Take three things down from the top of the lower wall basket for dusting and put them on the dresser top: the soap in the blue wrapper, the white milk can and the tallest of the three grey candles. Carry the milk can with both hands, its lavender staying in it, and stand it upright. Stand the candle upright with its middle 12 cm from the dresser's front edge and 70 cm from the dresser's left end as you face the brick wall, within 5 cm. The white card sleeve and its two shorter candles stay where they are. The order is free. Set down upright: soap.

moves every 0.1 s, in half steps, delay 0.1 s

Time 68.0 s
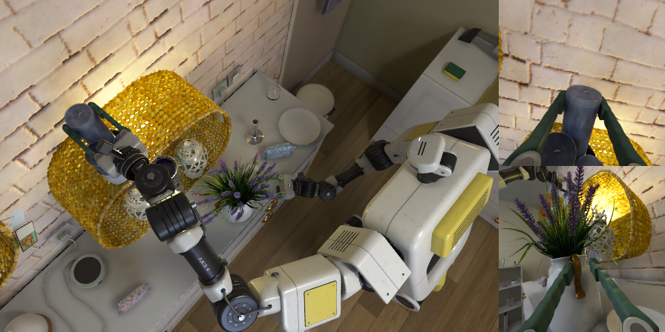C567 R523838366410458489488500599040e655837402 L408681352425505566566493575060e500724253

R544520509499500502540 L499426497e508458536
R534516510500500500540 L499426497e512452536
R534516510500500500537 L498428496e517448537
R533510507 L501424496e518444538
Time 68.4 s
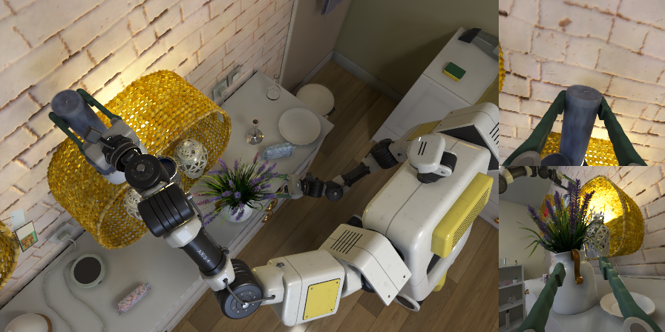C567 R531842369410458489488500599078e662839405 L407666351425505566566493575060e502713261

R527506503 L501426496e523442541
R513498502 L501428496
R507496500 L505442492
R507490500 L513454487
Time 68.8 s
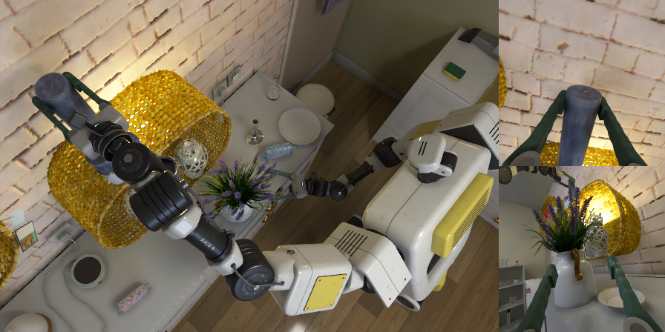C567 R535842369410458489488500599104e665839406 L407653351425505566566493575060e506703268

R507486500 L524470475
R507480500 L535482465
R509476501 L538492463
R510472499 L536496466
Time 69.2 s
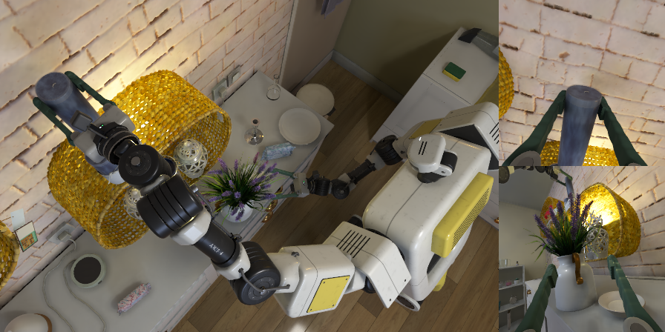C567 R536839369410458489488500599104e666839408 L413647345425505566565493575060e509699266

R510472499 L529498478e495516475
R509478501 L519498489
R506486502 L508500495
L503498499
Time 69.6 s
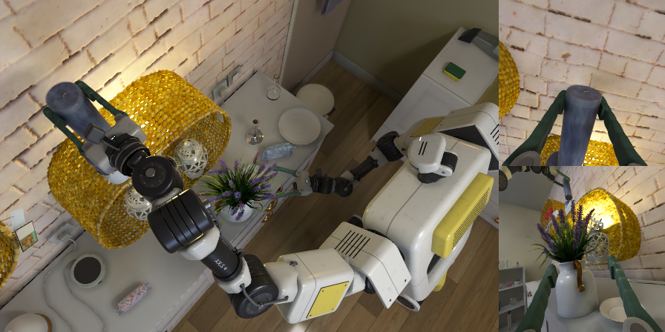C567 R538834369410458489488500599104e668838412 L418647341425505566565493575060e508702260

hold
hold
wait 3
L504496501
hold
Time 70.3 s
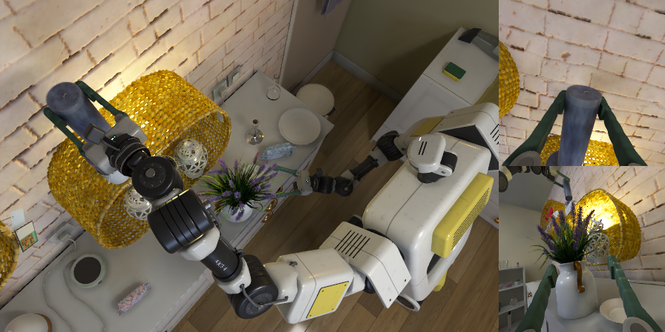C567 R538833370410458489488500599104e669837413 L418647341425505566565493575060e508702259

hold
hold
R503500499500500500482 L508498491
R504500498500500500465 L518498480499500502500
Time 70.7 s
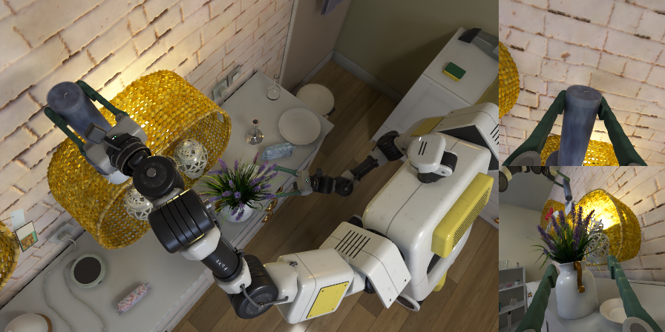C567 R538833370410458489488500599104e669837413 L418647341425505566565493575060e508702259

R507500497 L534496462
R507500497500500500460 L549496446
R507500497500500500460 L564496432e505516448
R507500497502500501460 L570498422e511518436
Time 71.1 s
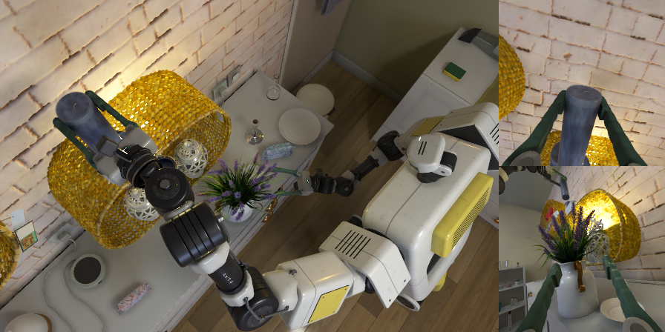C567 R539834369410458489488500599080e669838413 L425647333425505566565494576060e508705252

R507500497502500501471 L567514422497502501500e519522419
R504500498500500500471 L561534425e524532408
R505502496 L544562436497500501500e521552409
R504500498 L530582446
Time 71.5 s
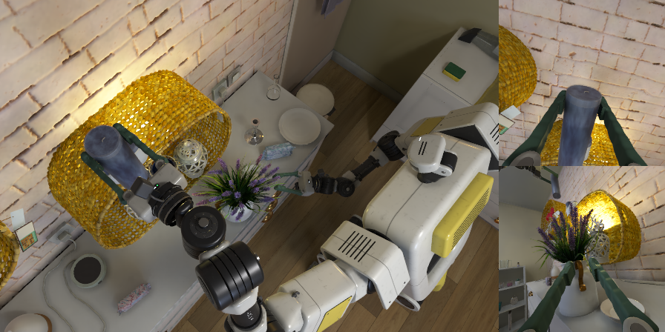C567 R540834369410458489488500599023e670838413 L440651317425505566566495575060e512710235

L514598459
R502500501 L504604472
R511504502 L497608479
R524508504500500500540 L495608482497502501500
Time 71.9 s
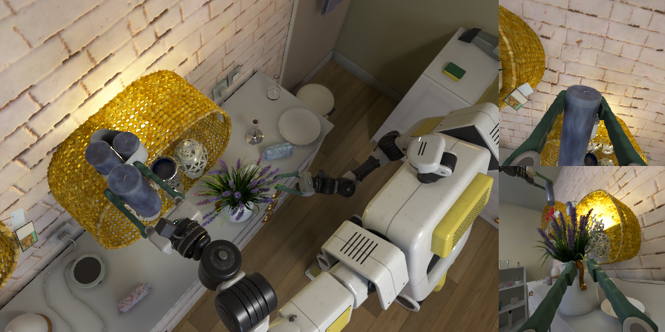C567 R541834369410458489488500599022e671838413 L444674307424505565565495576060e515732216

R545512508502498494540 L493608486
R561510516502498487540e552484555 L492606487
R568502527504496476537e559464586 L490602489
R568496535506496466500e567446603 L490598489
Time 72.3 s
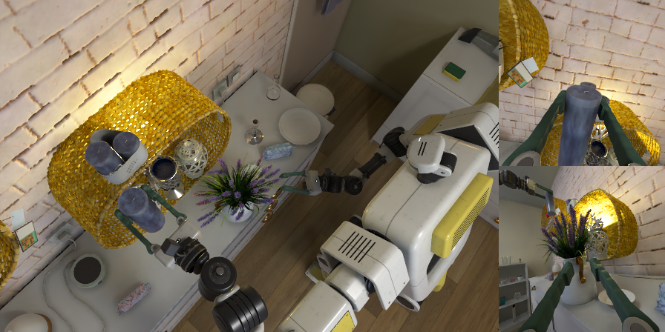C567 R549836370408463488487500599041e678837420 L442695304425505566565496576060e520746208

R564498549509494461500 L490600489
R558502564507494459500 L490604486e546558463
R547512578507494459500 L490606486e550552463
R536520588508494462500 L490606486497502501500e548548469
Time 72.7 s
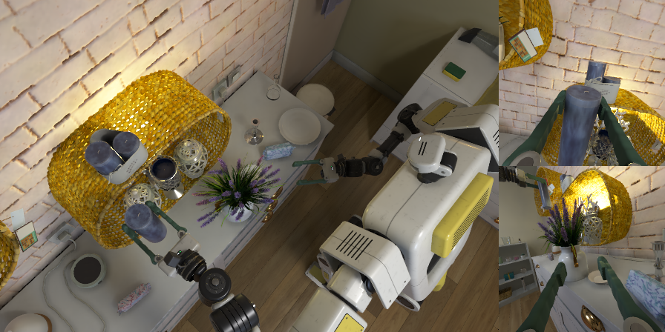C567 R563836381402491484484499599066e693823442 L439718302425505566565497576060e529760200

R528524592506494466500 L492604487e545544475
R526526593505496467500 L492606487e546542477
R525526590507496467500 L492606487e539536485
R523524589507496467500 L490602486e535530487
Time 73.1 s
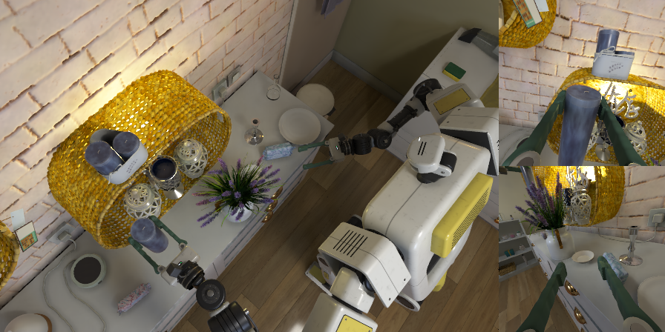C567 R570841401404519480480499598066e703803459 L437742299425505566566498575060e539770195

R518530579505496470500 L490608486498500499500
R509528568504496472500 L492604487
R493532541504496476500 L489606488
R476534518504498483500 L489604488499500502500
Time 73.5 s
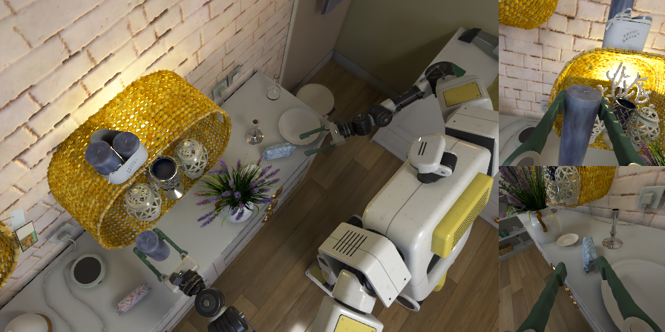C567 R574847418411541479477499597066e706787466 L435766296425505566566498575060e547777192

R474532500502498489500 L490606486
R479522496501498491500 L490606486e508518503
R488512497 L492604487
L492602487
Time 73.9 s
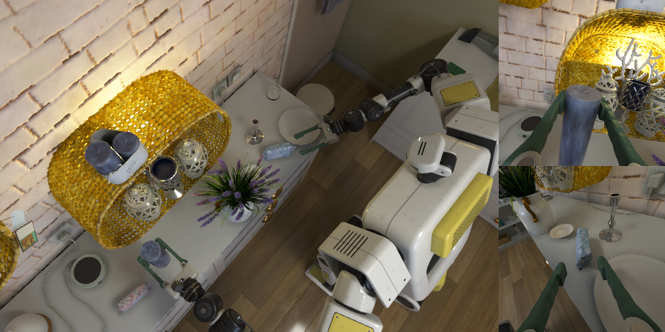C567 R568854420416550478475500597066e698786467 L432793293425504566566499575060e549784194

L493600488498500499500
L494594491
L496584495
L499574497
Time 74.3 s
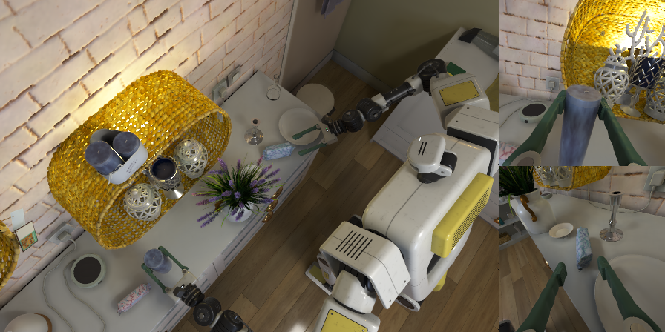C567 R568854419416550478475500597066e698787467 L430815291425504566566499575060e549792197

L501556498
L503540499
L502526501
L500514500
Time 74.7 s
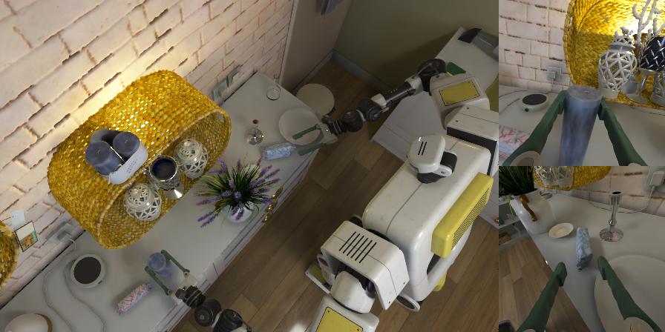C567 R568854419416550478475500597066e698787467 L430827290425505566566499575060e549797200

L500504500
hold
hold
R494502498 L502502501500500500510
R484508499501502503500 L502502501500500500540
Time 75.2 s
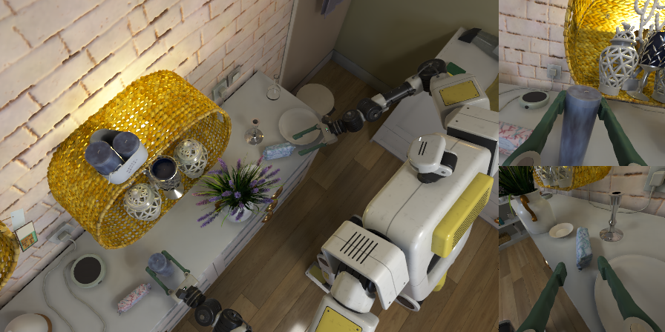C567 R568854419416550478475500597066e698787467 L430828290425505566566499575060e549797200

R471514498499502504500
R460518495499502504500
R456520495e458518492
R458520494499502502500e458516492 L501502498
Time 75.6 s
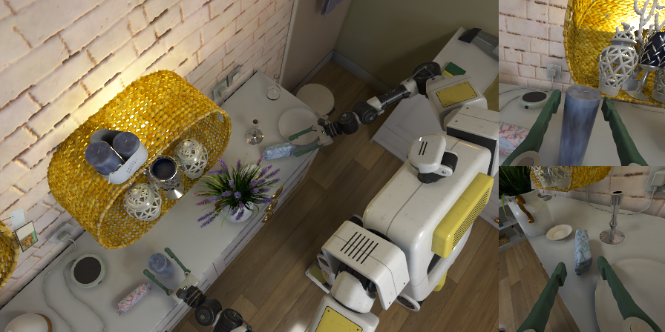C567 R562857419415548479476500597066e693790466 L430828291425505566566499575093e549797201

R463518495 L506500494
R468518494 L513498487
R474512495 L525492476
R483510496502500501464 L539492466
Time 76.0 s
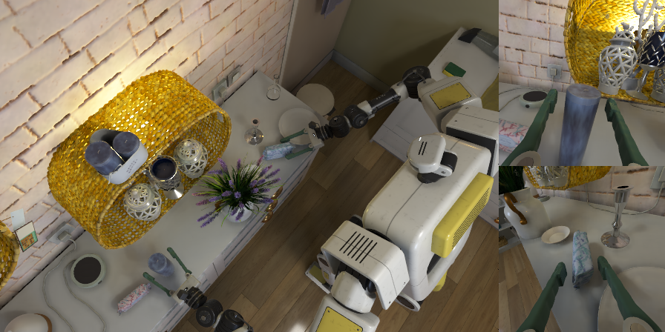C567 R554861417414547479477500597066e684794464 L431828289425505566566499575100e550797199

R492504497 L550490456
L554488454
R500500500 L550490456
L541492462
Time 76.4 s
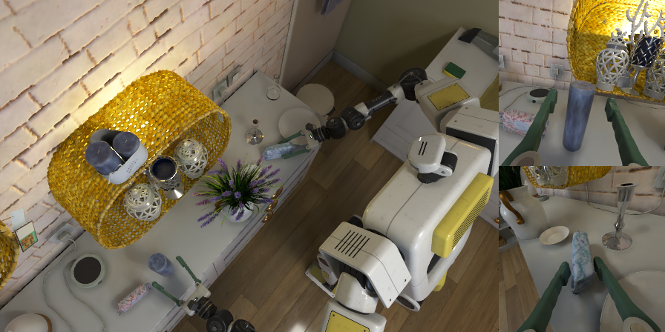C567 R551862417414547480477500597043e682795463 L441826280425505566566499575100e560792192

L529492474
R500500500500502500500 L517496485
R502498497500506500500 L507500493
R504494493500510500500
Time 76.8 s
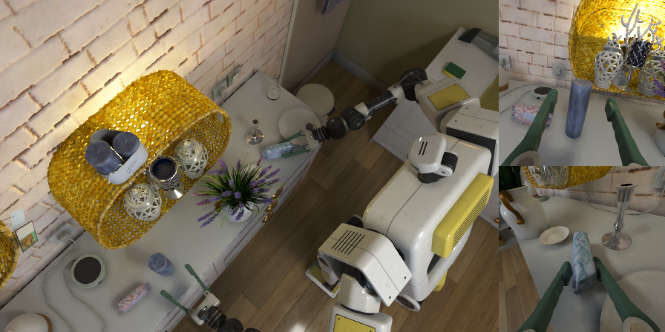C567 R551862417414547480477500597041e682795463 L448825274425505566566499575100e568789188

R506490487500518500500
R505490484500526500500
R510494480499530502500
R512496482499532502500
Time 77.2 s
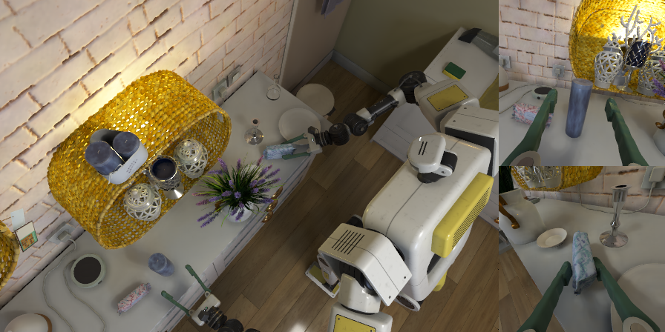C567 R553861415412547492490500600041e683799461 L448825274425505566566499575100e568789188

R511498483501534503500
R510498480502532501500e478554457
R513502480502532501500e472556451
R512504482500530500500
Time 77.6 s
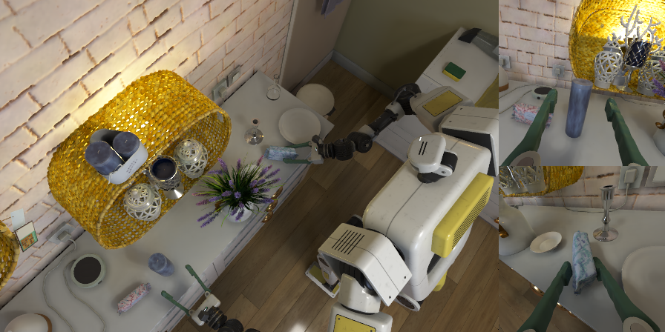C567 R555861411413547513515500599041e681810453 L448825274425505566566499575100e568789188

R510508485500522500500
R508508488502514501510
R503504495502508501500
hold
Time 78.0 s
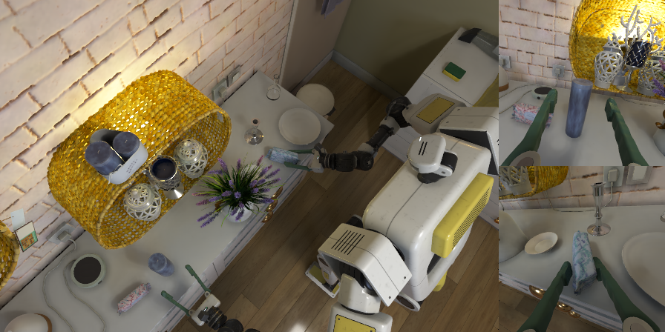C567 R558862407416547527531500595041e676820443 L448825274425505566566499575100e568789188

hold
hold
hold
R500500500501500503500
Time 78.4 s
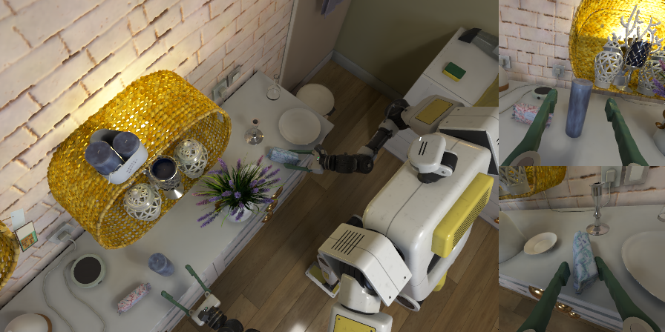C567 R558862407417547529532500595051e675821442 L448825274425505566566499575100e568789188

R498500499503500507500
R498500499504500512500
R499500502506500523500
R499500502511500531500
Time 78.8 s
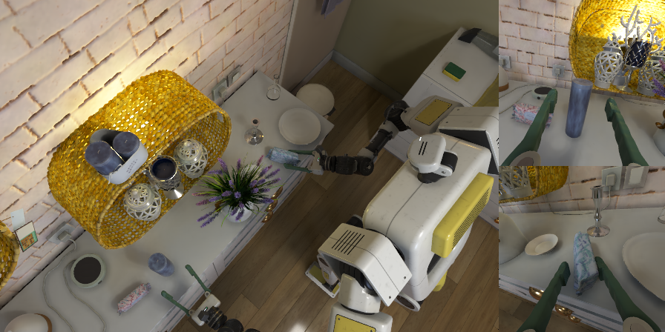C567 R558862407414543529532500595051e675822441 L448825274425505566566499575100e568789188

R499498502513500535500
R499496502514500538500
R500498500514500538500e496528462
R500498500511502534500e499530457
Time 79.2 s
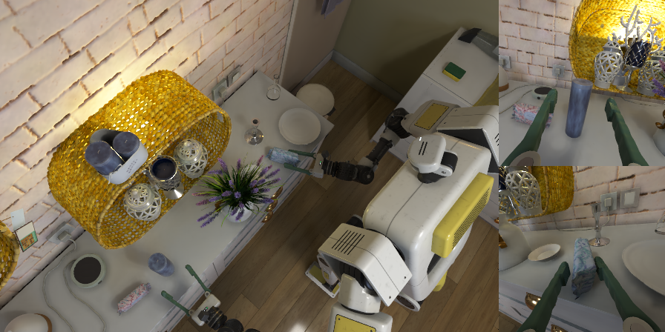C567 R557862407406514532532500595051e677829432 L448825274425505566566499575100e568789188

R499498497509500527500
R501498498505500518500e509522468
R500498500503500509500
hold
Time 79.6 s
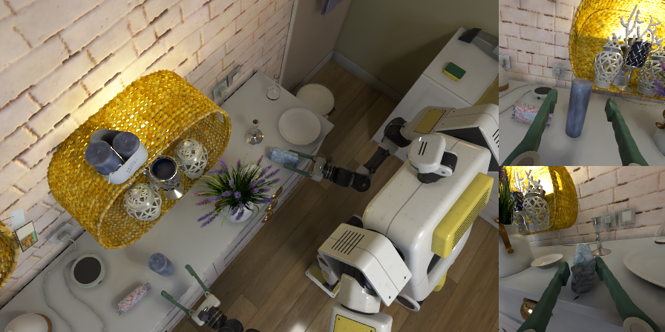C567 R557861407405496532532500595051e678833426 L448825274425505566566499575100e568789188

hold
R500502500500500500460 L500500500
R500502500500500500460
R500500500500500500460
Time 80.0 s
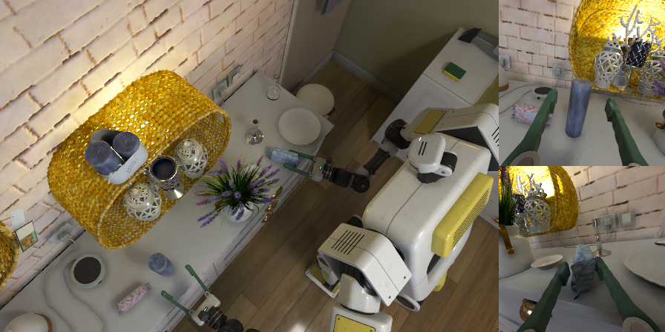C567 R557862407405494532532500595049e678834425 L448825274425505566566499575100e568789188

R500500500501500498460
R500500500501500498490
R500500500498500499490
R500500500498500499490
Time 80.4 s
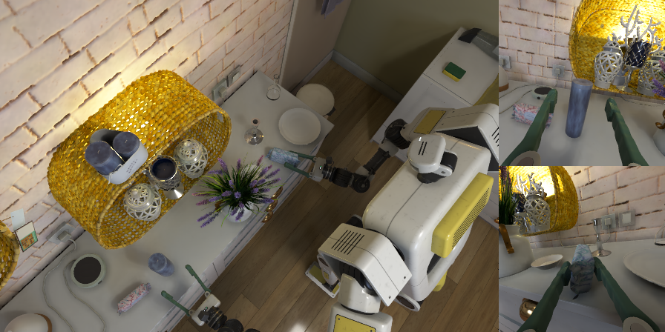C567 R557862407405495532532500595041e678834425 L448825274425505566566499575100e568789188

R500500500500500500500
hold
hold
hold
hold
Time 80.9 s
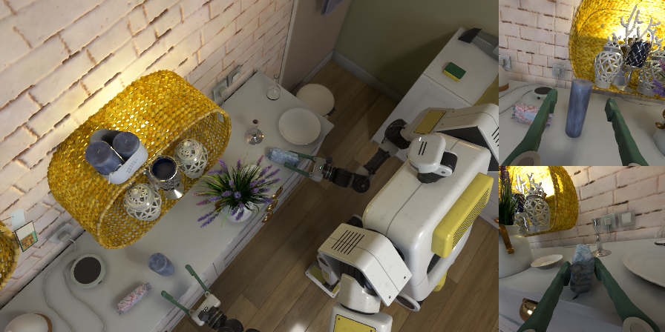C567 R557862407405495532532500595041e678834425 L448825274425505566566499575100e568789188

hold
hold
L498502499
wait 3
R500492500
R500484500497500501500
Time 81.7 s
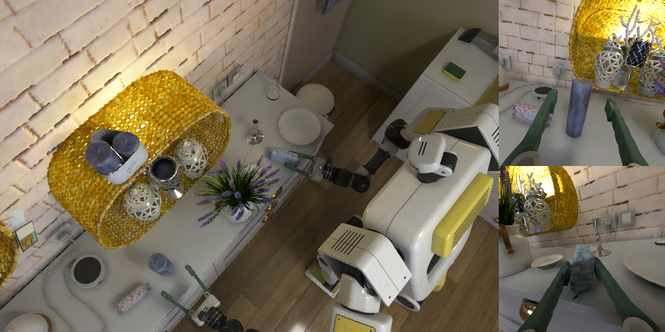C567 R557862407405495532532500595041e679834426 L448825274425505566566499575100e568789188

R499476502491500503500e513500502
R499472502483500508500e522506495
R499474502471500512500
R499478502456500517500
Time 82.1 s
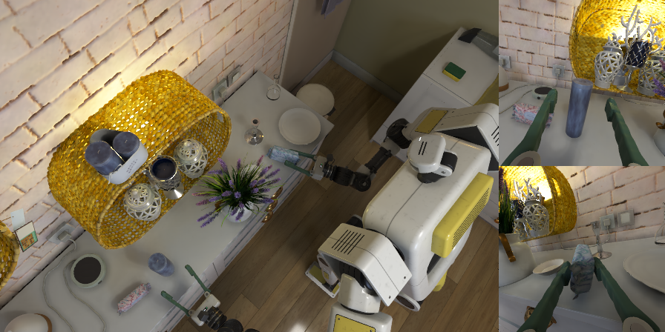C567 R557856407406495533532511594041e682834426 L448825274425505566566499575100e568789188

R498484503440500523500
R497488505428500527500
R497492505418500530500e511508486
R498496503411500530500e511508486
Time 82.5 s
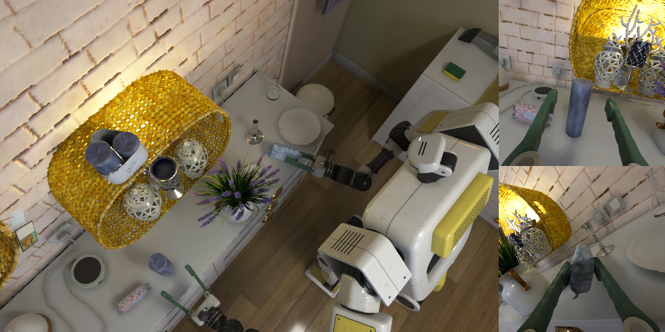C567 R557853408406495535527551581041e684836423 L448825274425505566566499575100e568789188

R498498503408500531500
R497500505407500533500
R497500505406500534500e514508485
R496502502406500534500
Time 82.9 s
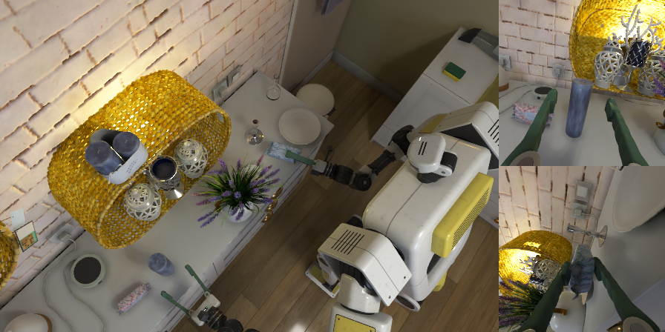C567 R556853409407499537507598519041e688838419 L448825274425505566566499575100e568789188

R495504504407500533500
R497504505407498533500e519506489
R498506503410498532500
R498508503415500531500e517504489
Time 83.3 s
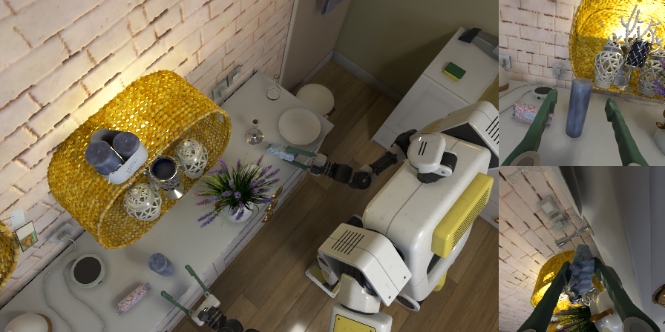C567 R555854410407502537486590458041e691840416 L448825274425505566566499575100e568789188

R499512502425500528500e512504489
R496514502434500524500
R499516502446500517500
R500516500458498513500
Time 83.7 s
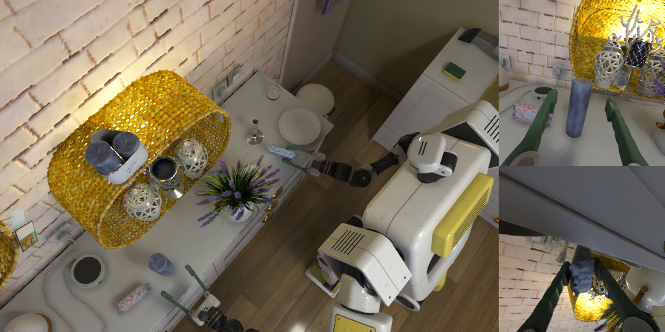C567 R554857411406504535470543415041e695841413 L448825274425505566566499575100e568789188

R499512502472500510500
R499510502484500506500
R500506500
hold
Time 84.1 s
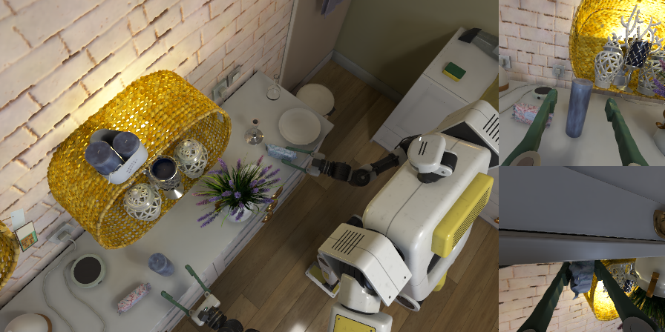C567 R554860411406505533469525408041e696841412 L448825274425505566566499575100e568789188

hold
hold
R500502500
R500506500
R500508500499500502500
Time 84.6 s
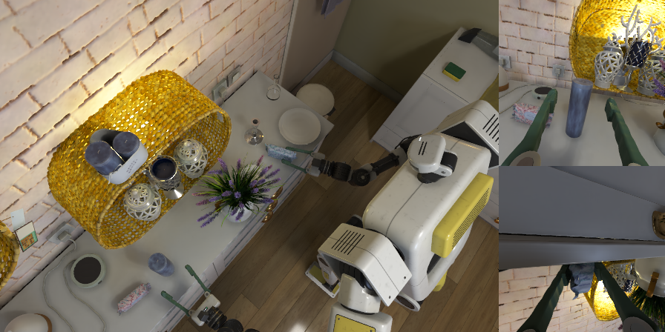C567 R554860411406505533469525408041e696841412 L448825274425505566566499575100e568789188

R500506500
R500506500
R500506500
R501508498
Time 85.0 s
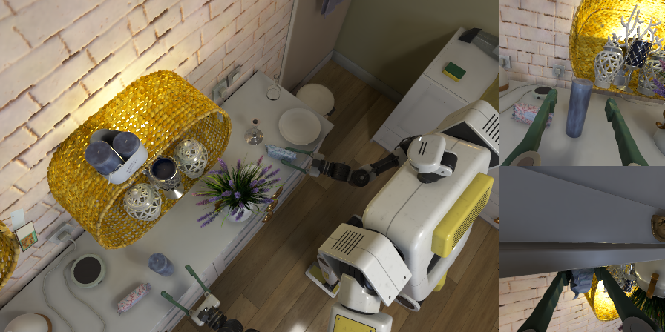C567 R554861411406505533469524408041e695841411 L448825274425505566566499575100e568789188

R500500500
hold
hold
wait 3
R501500498500500500510
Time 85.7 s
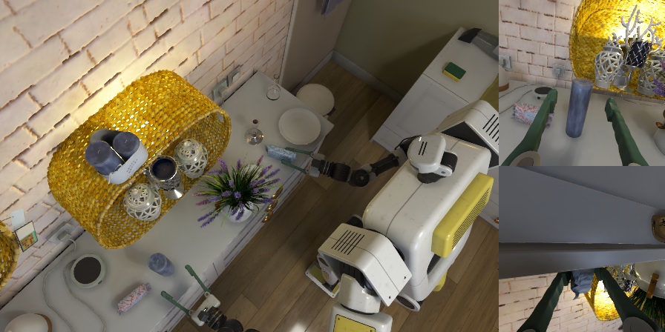C567 R554861411406505533469524408041e695842411 L448825274425505566566499575100e568789188

R501500498500500500503
R501502498500500500509
R500502500
hold
hold
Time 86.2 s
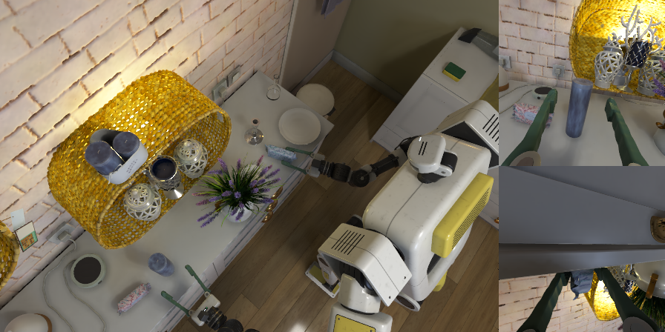C567 R554862411406504533469524408050e695842411 L448825274425505566566499575100e568789188

R500500500500500500510
hold
hold
hold
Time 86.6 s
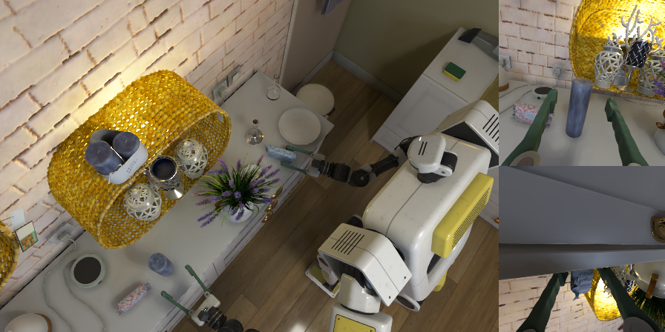C567 R554862411406504533469524408060e695842411 L448825274425505566566499575100e568789188

R500500500500500500512
hold
hold
hold
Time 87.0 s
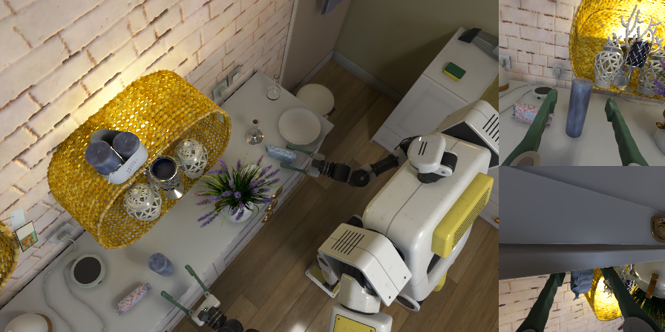C567 R554862411406504533469524408072e695842411 L448825274425505566566499575100e568789188

hold
R507498497
R518494495
R531490489
R543484485
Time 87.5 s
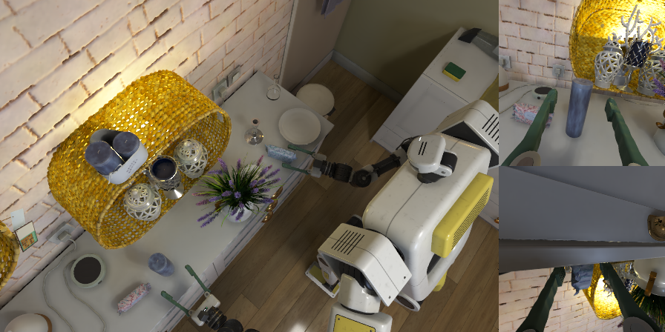C567 R558860410406505533469524408072e699841411 L448825274425505566566499575100e568789188

R550474482
R549462484
R541448484500500500500
R536434488e528490511
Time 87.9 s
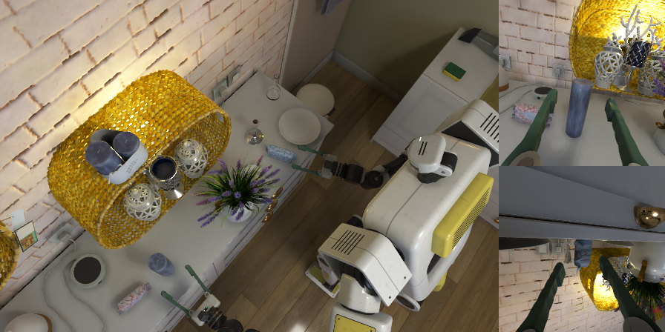C567 R568852406406505533469524408072e708840412 L448825274425505566566499575100e568789188

R533430490e522492510
R528434490e519494503
R522450493e514496500
R513468494e507498500
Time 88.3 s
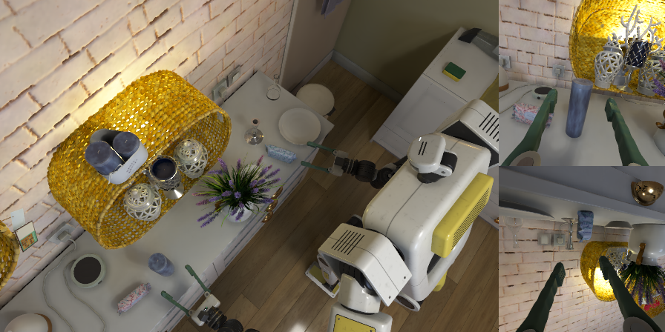C567 R574839404406505533469524408072e712839413 L448825274425505566566499575100e568789188

R507486497
hold
hold
hold
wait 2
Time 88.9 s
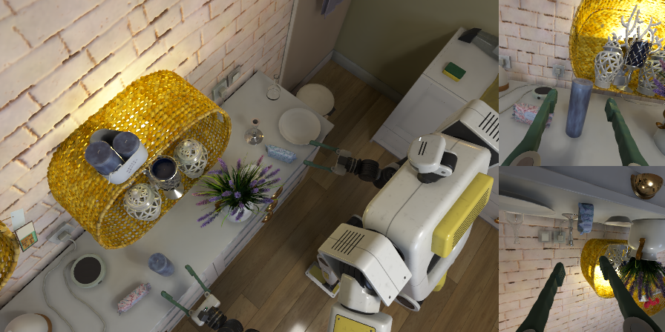C567 R575837404406505533469524408072e713838413 L448825274425505566566499575100e568789188

hold
hold
R500498500
hold
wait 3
